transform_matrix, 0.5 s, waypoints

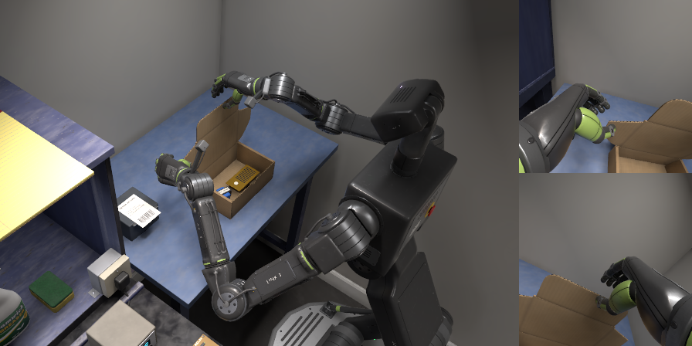R 602 19 327, 47 11 -87, 88 -1 48, 29, tips 15 25 124, 21 69 126, 4 69 125, -12 70 122, -28 72 109. L 587 219 221, 40 -70 -59, -89 -45 -7, 32, tips 15 -23 124, 21 -70 125, 4 -70 126, -12 -71 121, -27 -73 110. Base. Camera -202 971 1294, 39 -58 -71, -78 -62 9
right matrix: -0.043 0.879 0.475 0.602 0.994 -0.010 0.109 0.019 0.100 0.477 -0.873 0.327; gripper: 0.029; thumb: 0.015 0.025 0.124; index: 0.021 0.069 0.126; middle: 0.004 0.069 0.125; ring: -0.012 0.070 0.122; little: -0.028 0.072 0.109
left matrix: 0.217 -0.892 0.397 0.587 -0.552 -0.448 -0.703 0.219 0.805 -0.067 -0.590 0.221; gripper: 0.032; thumb: 0.015 -0.023 0.124; index: 0.021 -0.070 0.125; middle: 0.004 -0.070 0.126; ring: -0.012 -0.071 0.121; little: -0.027 -0.073 0.110
base: 0.000 0.000 0.000

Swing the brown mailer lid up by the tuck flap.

right matrix: -0.043 0.879 0.475 0.600 0.994 -0.010 0.109 0.017 0.100 0.476 -0.874 0.289; gripper: 0.012; thumb: 0.016 0.038 0.122; index: 0.021 0.061 0.125; middle: 0.004 0.063 0.125; ring: -0.012 0.061 0.122; little: -0.028 0.063 0.109
left matrix: 0.217 -0.892 0.397 0.587 -0.553 -0.448 -0.703 0.219 0.805 -0.067 -0.590 0.221; little: -0.028 -0.074 0.110
